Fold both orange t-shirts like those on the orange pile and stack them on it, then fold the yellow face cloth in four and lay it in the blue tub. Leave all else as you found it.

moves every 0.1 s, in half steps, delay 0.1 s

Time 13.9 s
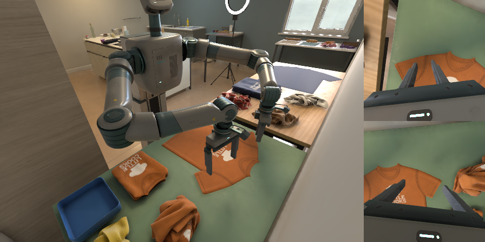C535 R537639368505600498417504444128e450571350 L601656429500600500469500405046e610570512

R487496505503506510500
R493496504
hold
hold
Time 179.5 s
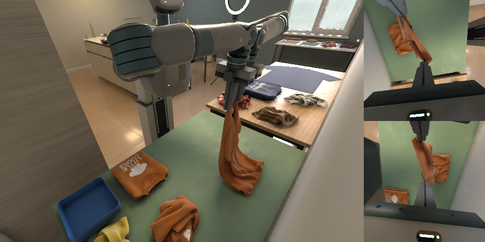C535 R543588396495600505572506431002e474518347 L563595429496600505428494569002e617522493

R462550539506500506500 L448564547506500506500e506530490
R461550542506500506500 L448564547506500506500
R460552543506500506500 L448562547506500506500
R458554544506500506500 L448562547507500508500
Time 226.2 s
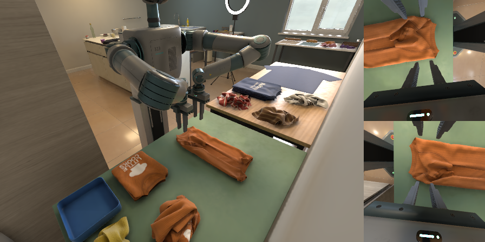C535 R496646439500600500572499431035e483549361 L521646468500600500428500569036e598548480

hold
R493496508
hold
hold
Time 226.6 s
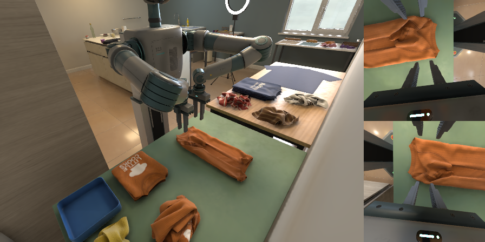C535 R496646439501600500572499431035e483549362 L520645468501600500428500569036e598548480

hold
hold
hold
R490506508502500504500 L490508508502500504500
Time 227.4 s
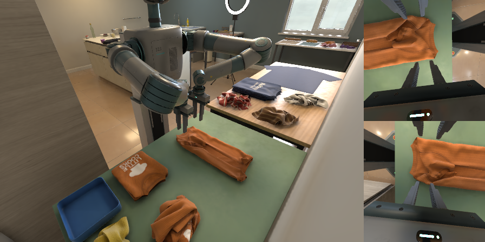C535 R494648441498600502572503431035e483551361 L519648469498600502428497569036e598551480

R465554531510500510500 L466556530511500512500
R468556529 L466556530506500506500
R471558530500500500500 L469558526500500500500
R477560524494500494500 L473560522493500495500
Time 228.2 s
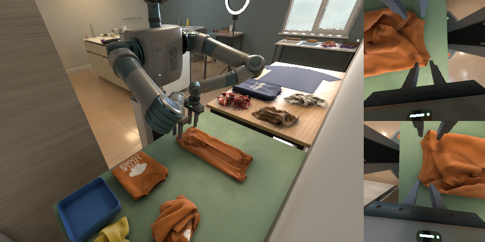C535 R486667448495600504572507431035e483573366 L511667476495600505428493569036e594572480

L498516501
hold
hold
hold
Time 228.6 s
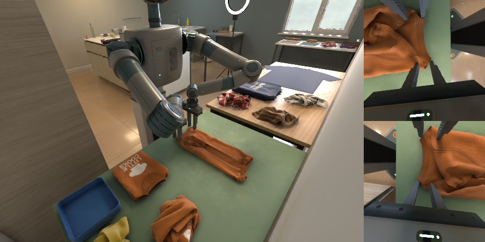C535 R486671448499600501572502431035e483578367 L511671476498600502428498569036e592577479

hold
hold
hold
R497498499
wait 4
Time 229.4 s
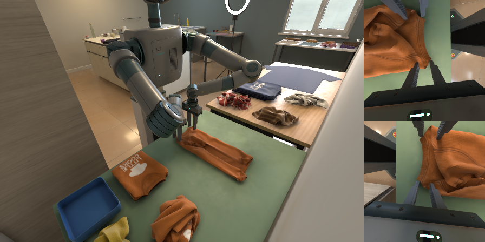C535 R486670448499600501572502431035e482578367 L511671476498600501428498569036e592577479

R499502503 L499502503
R499506503 L498506501
R499510503 L498508501
R498510501 L498508501
R498508501 L499508503
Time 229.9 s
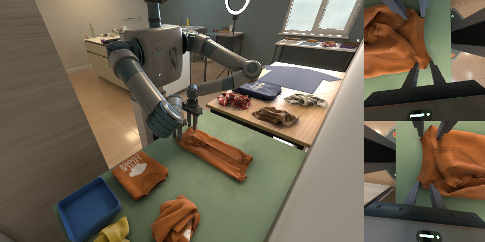C535 R486671448499600501572502431035e482578367 L511671476498600501428498569036e591578480

R498506501 L499506503
R500504500500500500490 L500506500500500500489
R503504496 L504504498
R506504494500500500490 L506504494500500500481
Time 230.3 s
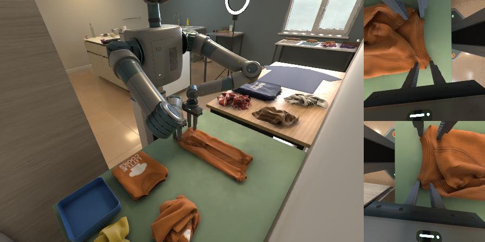C535 R486672448499600501572501431025e482579367 L511672476499600501428498569033e591578480

R507502492500500500490 L508504493
R508502493500500500492 L510502492500500500493
R509502491500500500492 L511504491500500500493
R510504492
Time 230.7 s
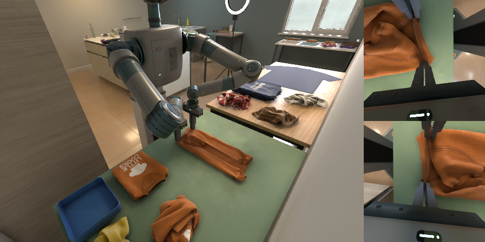C535 R487672447499600501572501431007e482578367 L512672475499600501428498569005e592578480

L507504496
hold
hold
hold
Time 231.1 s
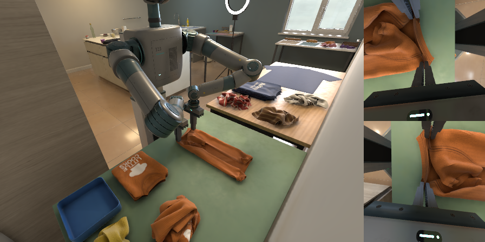C535 R488672446499600501573502431006e482577366 L513672474499600501428498569004e593577481

hold
R503490496504500503500 L504492498504500503500
R506478494506500506500 L509478495506498506500
R512460489510500510500 L515460490510498510500
R515446485514500513495 L517446486514498513495
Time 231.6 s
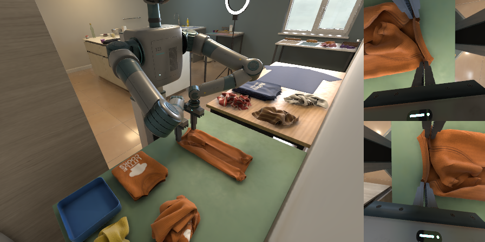C535 R488671446498600502572503431005e481575365 L513671474497600502428497569004e594575481

R518436483516502516500 L520436482516500516500
R522434481516502516500 L522436479516500516500
R525436479514500513500 L525436475512500514500
R529438475510500510500 L528438473510500510500
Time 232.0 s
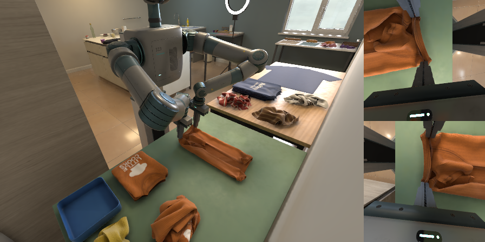C535 R491662443490599510571514432002e479563361 L517663471490599510428486568002e599563483

R532442471509500509500e484426484 L531442469508500510500
R534444467507500508500 L533444468507500508500
R538448465507500508500 L536446466507500508500e513438520
R538450465507500508500 L538450465507500508500
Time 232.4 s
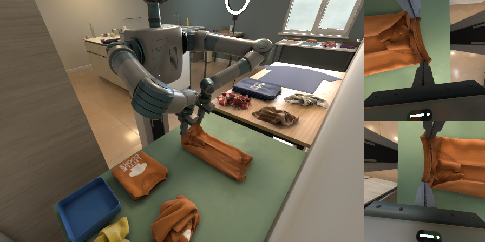C535 R496653438484598515570522432002e477551358 L521653466484598515429478567002e602551487

R539454463508500507500 L541456462507500508500
R541460462508500507500 L541460462507500508500
R541464459507500508500 L542464461508500507500
R543468458506500506500 L543468458506500506500
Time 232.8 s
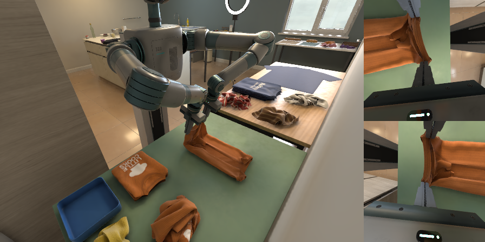C535 R503646432480596519570527434002e474543356 L528646460480596519430473566002e604543490

R547470456506500506500 L547470456506500506500
R547472456506500506500 L547474456506500506500
R548476455506500506500e500488500 L548476455506500506500
R548478455506500506500 L548478455506500506500e500494500
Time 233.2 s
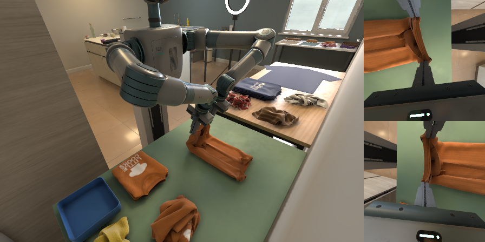C535 R510641425477595523568532435002e472541355 L535641453476595522431468565002e605541493

R543484458506500506500 L546484459506500506500
R536488466 L536488466505500504500
R522494479 L522494479
R512496489 L510496490
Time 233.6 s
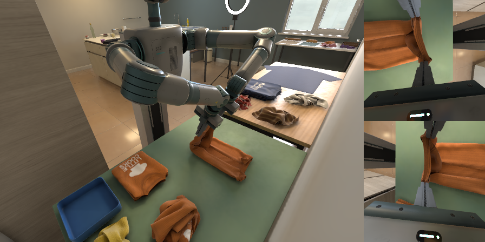C535 R517638418473593526567537436002e473540356 L543638446473593525433463564002e605540493

R503496496500500500500
hold
R498498501
hold
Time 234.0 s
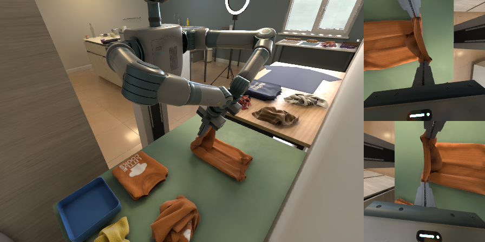C535 R519638417473593526567537436002e473540356 L544638445473593526433463564002e605540492

hold
B503500500
B513500500
B525500500
B535500500
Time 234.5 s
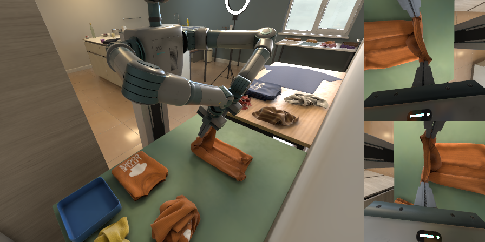C535 R520637415474593526567537436002e474540354 L546637443473593525432463564002e606540491

B538500500
B534500500
B524500500
hold
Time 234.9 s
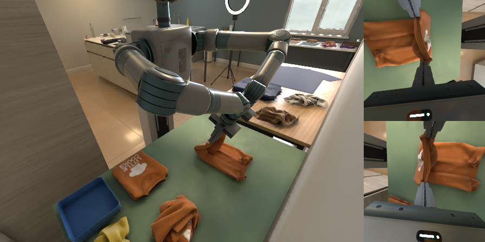C535 R532639404473592527567538436002e485540345 L558639432473592526433462563002e617541481

hold
hold
hold
hold
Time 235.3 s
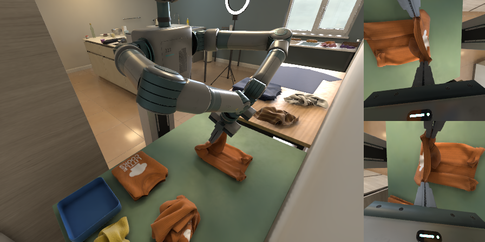C535 R532637404474593526567537436002e486539343 L557637433473593525432463564002e619540479

hold
hold
hold
hold
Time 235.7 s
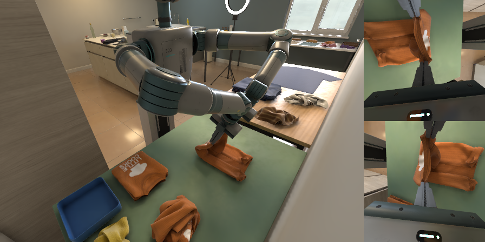C535 R533638403473593526567538436002e486540343 L558638432473593526433463564002e619540479

hold
hold
L500500500
R506502494 L506502494
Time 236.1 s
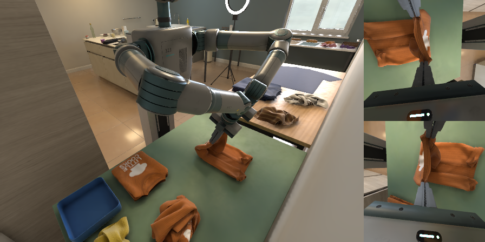C535 R532638404473593526567537436002e486540343 L558638432473593526433463564002e619540479

R516504487501500502500 L515504485501500502500
R528508476502500504500 L527508474502500504500
R539512467503500505500 L535512465
R543518462 L541516459505500504500
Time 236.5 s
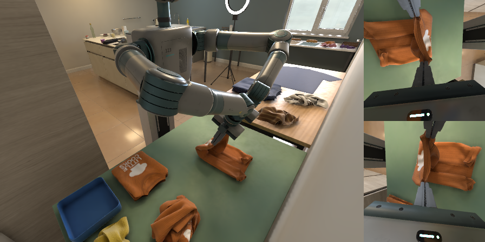C535 R535639401472592527567539436002e487541343 L560639429472592527433461564002e618542479

R544520460504500503500 L543520458
R544524460504500503500e527526515 L543524458504500503500e486528475
R541526459 L542524461502500504500e485526472
R541528459501500502500 L541528462
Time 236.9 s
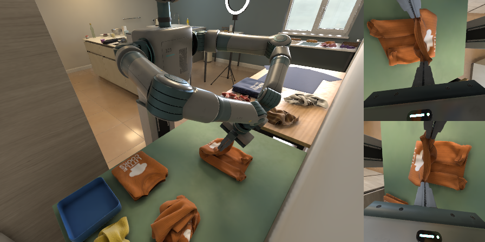C535 R542642395470591529566542437002e490545345 L567642422470591529434458562002e617546476

R541530462501500502500 L541530463501500502500
R541532462501500502500 L541534462501500502500
R540534464501500502500 L539536463
R537538464 L537538464
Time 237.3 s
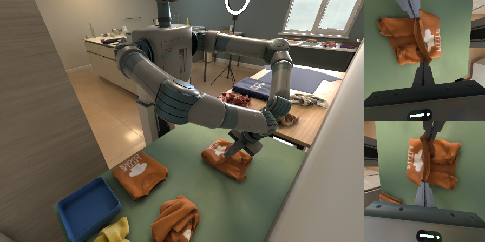C535 R549647388469590530565543438002e495550348 L574647416468590530435456562002e615550472

R535540465 L538540465500500500500
R534542467 L534542467
R533544468 L535544469
R532548471e537542534 L531548469
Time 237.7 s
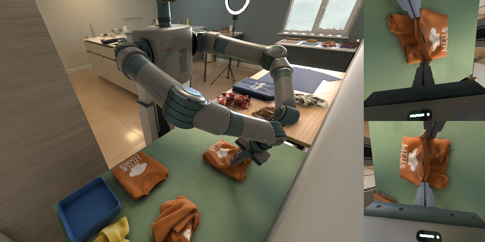C535 R555654382468590531565544438002e499556351 L580654410467590530435456562002e611557468

R528548473e537542534 L528548473
R524544478e533538534 L522544479e469536465
R516536484 L518536483
R510522490 L510522490
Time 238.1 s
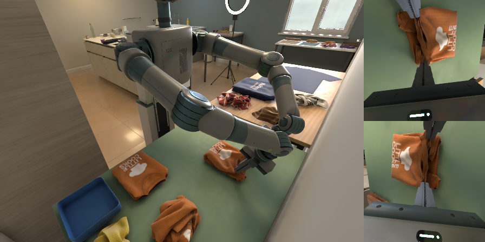C535 R560662378468590531565544438002e504562356 L585662406467590530435455562002e607563463

hold
hold
hold
hold
L499498503
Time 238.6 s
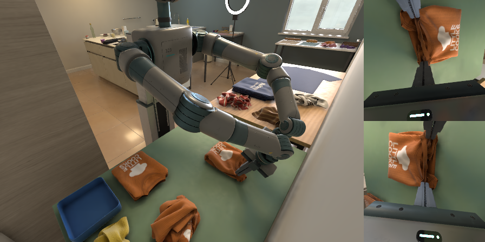C535 R561664377468590530565544438002e506564357 L586664405468590530435456562002e605565461

R500498500
R504500495498500496500 L505500497498500496500
R509502488495500496500 L511502491496500493500
R515504482493500492500 L518504488492500490500
R516504480491500491500 L520504487492502490500
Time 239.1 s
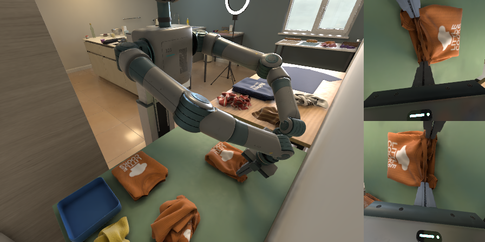C535 R562664376470591529566542437002e506564358 L587664404470591529434458562002e605565461

R513502486 L515502490
hold
L502498499499500498500
hold
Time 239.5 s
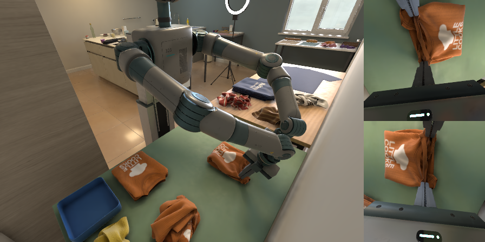C535 R564665373473593526567538436002e506564357 L589665402473593527433462564002e605564461

hold
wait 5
R498498501500500500512 L496498502500500500512
hold
hold
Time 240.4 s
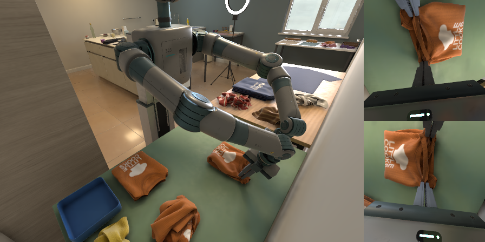C535 R564665373473593526567538436015e506564357 L589665402473593527433462564009e605564461

hold
hold
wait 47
R509500495494498494500 L509498491493500492500
R519500485488500486526 L519500480486500487526
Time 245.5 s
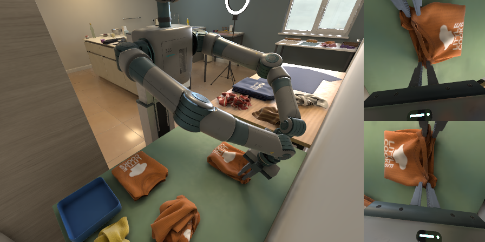C535 R564665373473593526567538436014e506564358 L589665402473593527433462564014e605564461

R529500477479500479500 L528498473479498479500
R528494473475504475500e486464483 L531494474475496475500
R520474473475506475500 L531474481477492474500
R509450475479512478500 L526452490480488477500e528440526
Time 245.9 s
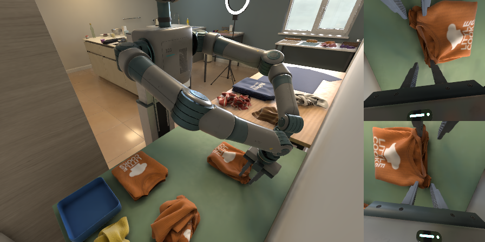C535 R568665370483597516570524432040e504561356 L593665398483597516429476566040e607561463

R497438479483516482500 L522440499484482479500e528432530
R489438481485522485500 L518438508487478484500e527434533
R485446485487532489500 L516446512489468488500
R484456488491540491500 L513454516491460491500
